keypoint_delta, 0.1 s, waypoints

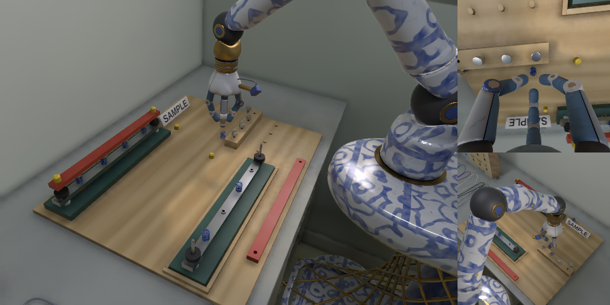R 15 487 792, 0 100 0, -87 0 -49, 22, tips 0 -19 146, 16 10 146, -16 9 147. Base. Camera 564, 4 61 79, 100 -6 0

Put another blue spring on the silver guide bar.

R500504501495499498503499503t500500500i500500500m501500500 B500500500
